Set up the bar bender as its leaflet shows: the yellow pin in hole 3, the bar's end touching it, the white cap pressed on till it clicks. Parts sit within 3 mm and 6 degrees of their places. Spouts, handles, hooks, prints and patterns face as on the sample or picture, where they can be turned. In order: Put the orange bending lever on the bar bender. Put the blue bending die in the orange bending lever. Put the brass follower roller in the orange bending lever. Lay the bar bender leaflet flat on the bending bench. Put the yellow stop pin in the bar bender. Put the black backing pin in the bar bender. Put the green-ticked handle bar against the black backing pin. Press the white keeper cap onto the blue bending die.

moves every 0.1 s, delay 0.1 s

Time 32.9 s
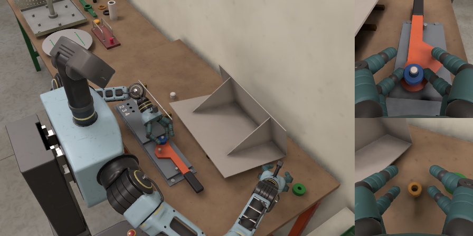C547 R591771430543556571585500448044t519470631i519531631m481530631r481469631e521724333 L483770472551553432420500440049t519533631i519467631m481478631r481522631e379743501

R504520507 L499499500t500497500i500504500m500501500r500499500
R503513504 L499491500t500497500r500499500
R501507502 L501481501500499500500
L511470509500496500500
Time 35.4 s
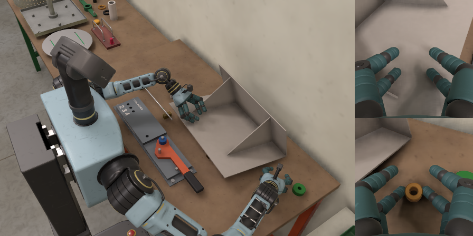C547 R593778432543556571585500448044t519470631i519531631m481519630r481480630e521726336 L519763498567559456445500416042t519530631i519471631m481471631r481529631e408745508

hold
Rm500482493
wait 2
R498490500500499500500e503494499
R497479500500498500500e504489495
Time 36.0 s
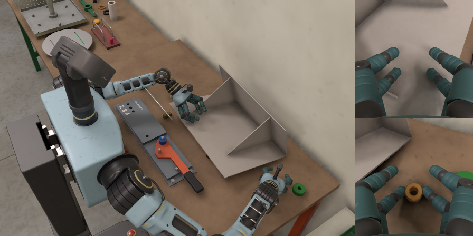C547 R593778432543556571585500448044t519470631i519531631m481519630r481480630e521726336 L519763498567559456445500416042t519530631i519471631m481471631r481529631e408745508

R490464502500494500500
R481453504500490500500
R466452508501487500500
R452457512501485500500
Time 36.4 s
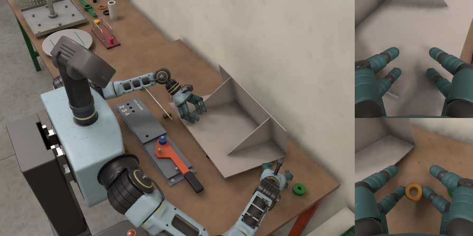C547 R590767433539556574589500454045t519470631i519531631m481519630r481480630e522720332 L519763498567559456445500416042t519530631i519471631m481471631r481529631e408745508

R439470515500484500500
R432481517500483500500
R428490518500483500500
R427496518500482500500
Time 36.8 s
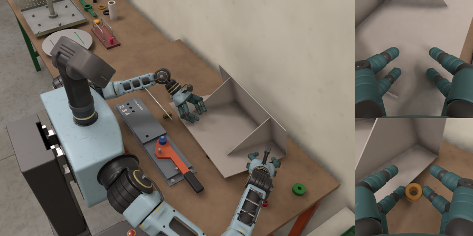C547 R572758437526556579595500469045t519470631i519530631m481519630r481480630e521717327 L519763498567559456445500416042t519530631i519471631m481471631r481529631e408745508

R426498519500482501500
R426499518500483501500
R425499518500483501500e499504501
R425499518500483500500e500506505
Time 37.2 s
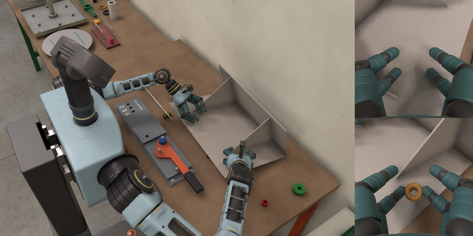C547 R549757443511556582599500486045t519470631i519530631m481519630r481480630e519718326 L519763498567559456445500416042t519530631i519471631m481471631r481529631e408745508

R425499518501483500500e501508508
R425500519501483500500
R426499519500483501500
R427499518500483501500
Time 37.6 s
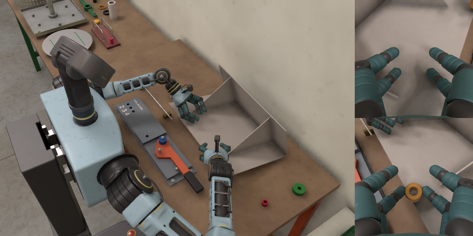C547 R526757449497555583600499504045t519470631i519531631m481519630r481480630e520721328 L519763498567559456445500416042t519530631i519471631m481471631r481529631e408745508

R427499518500483501500
R427499517500483500500
R427499517500483500500
R428500517500483500500
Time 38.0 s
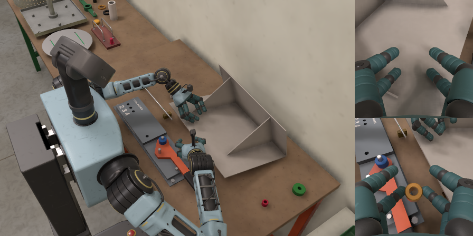C547 R503757456482556581598500522045t519470631i519531631m481519630r481480630e520728336 L519763498567559456445500416042t519530631i519471631m481471631r481529631e408745508

R435504515500485500500
R444508513500488500500
R461512509500492500500
R476513505
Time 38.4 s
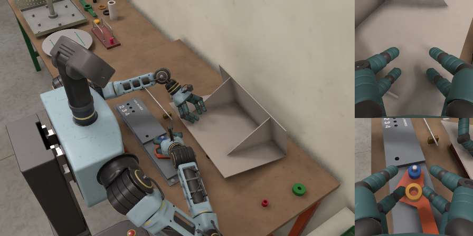C547 R483759461469556577593500537045t519470631i519531631m481519630r481480630e518736345 L519763499567559456445500416042t519530631i519471631m481471631r481529631e408745508

R488510501
hold
R498502499
hold
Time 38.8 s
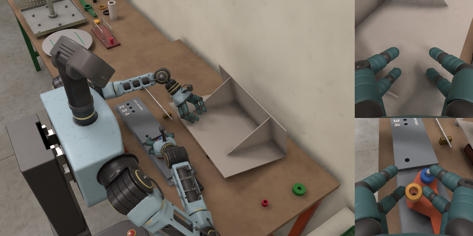C547 R478762461467556576592500539045t519470631i519531631m481519630r481480630e517737346 L519763499567559456445500416042t519530631i519471631m481471631r481529631e408745508

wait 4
R500499499
R501499499
hold
hold
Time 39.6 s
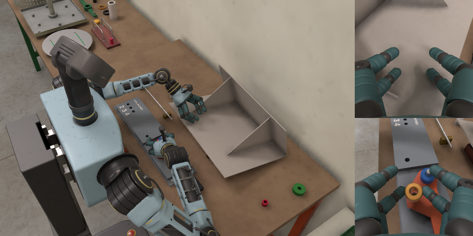C547 R479762462467556576592500539045t519470631i519531631m481519630r481480630e517737346 L519763499567559456445500416042t519530631i519471631m481471631r481529631e408745508

hold
hold
R499501498
R499503498
R499505498
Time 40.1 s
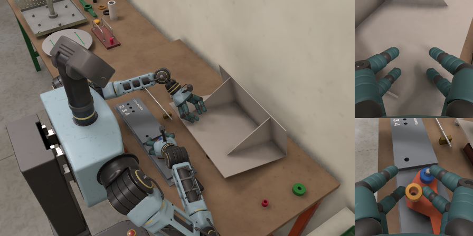C547 R479763461467556576592500539045t519470631i519531631m481519630r481480630e517737346 L519763499567559456445500416042t519530631i519471631m481471631r481529631e408745508

R499505498
R499506499
R499506499
R499507499
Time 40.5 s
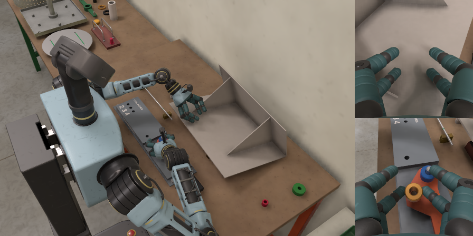C547 R479765461467556576592500539045t519470631i519531631m481519630r481480630e516738345 L519763499567559456445500416042t519530631i519471631m481471631r481529631e408745508

R499507499
R499507499
R499506499
R499506499
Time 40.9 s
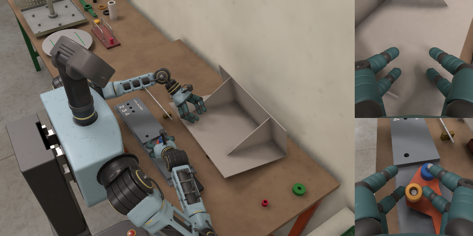C547 R479767461467556576592500539045t519470631i519531631m481519630r481480630e516738345 L519763499567559456445500416042t519530631i519471631m481471631r481529631e408745508

R500506499
R500507499
R500507499
R499505499
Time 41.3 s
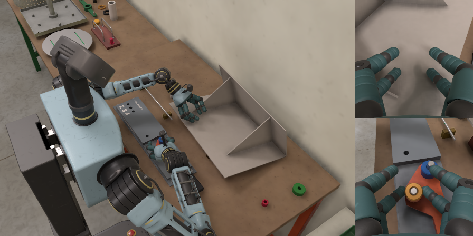C547 R479769461467556576592500539045t519470631i519531631m481519630r481480630e515738345 L519763499567559456445500416042t519530631i519471631m481471631r481529631e408745508

R499503499
hold
hold
Rm500486495r500514495 L495491499t500495500i500505500m500505500r500496500
Rm500495499r500505499 L491482498
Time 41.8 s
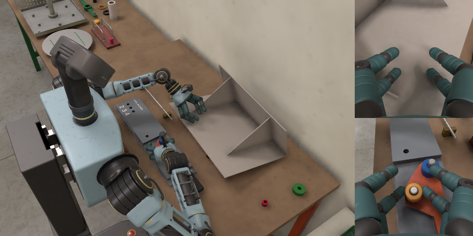C547 R479770461467556576592500539045t519470631i519531631m481519630r481480630e515739345 L519763499567559456445500416042t519530631i519471631m481471631r481529631e407744508

Rt500499500i500501500m500501500r500499500 L487474498498500502500t500494499m500505500r500496500
R499499499t500496500i500504500m500503500r500497500e504496501 L485473497495499504500t500495499i500505500m500505500r500496500
R499491499t500499500i500501500m500503500e505495501 L484475498490498508500t500496500r500496500
R500480499r500498500 L483478499485497512500t500492498i500512497m500512497r500488497
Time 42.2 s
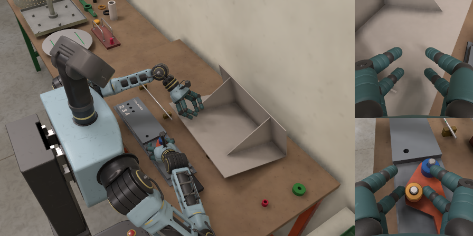C547 R479770461467556576592500539048t519468631i519532631m481522631r481478631e516738345 L515755498566560455446496416029t519523631i519477631m481477631r481524631e405742511

R505466494500502500500i500499500m500503500r500496500 L482482500482496515500t500499500i500501500m500501500r500498500
R513456487500504500500m500507500r500493500 L480485501481496516500
R526457475500507500500i500499500r500493500 L479489501480496517500t500503501e501497504
R537465463500508500500m500505500 L478492501480496517500i500498501r500502501
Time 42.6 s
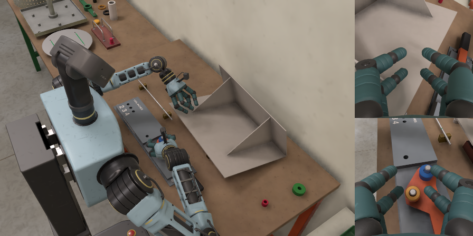C547 R481760459469556577593500537047t519468631i519532631m481527631r481473631e518733342 L509750498559560446452472417024t519520630i519480630m481481631r481520630e405740513

R545475454500509500500 L477495502480496517500
R550483450500510500500 L477497502480496517500
R552488449500510500500 L477499503480496517500
R554490449500510500500 L476501503480496517500
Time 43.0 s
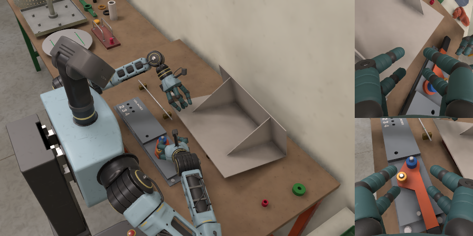C547 R496752445477556579596500527047t519468631i519531631m481530631r481469631e518718323 L502748499551557436464447424026t519521631i519479631m481479631r481521631e403739514

R554491449500510500500 L476501504480496517500
R555492448500510499500 L476502504481496516500
R555492448500511499500 L476502504481496516500
R556491448500511499500 L476502503481496516500
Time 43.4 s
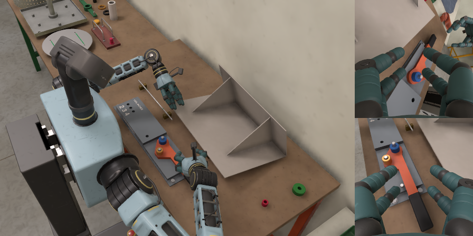C547 R512749429485556581598501518047t519468631i519531631m481530631r481469631e510698309 L494749500545551426479426436026t519521631i519479631m481479631r481521631e400739514

R556491448500511499500 L476502503480496517500
R556491448500511499500 L476502504480496517500
R553491450500510500500 L476502504480496517500
R548492454500509500500 L476502503480496517500
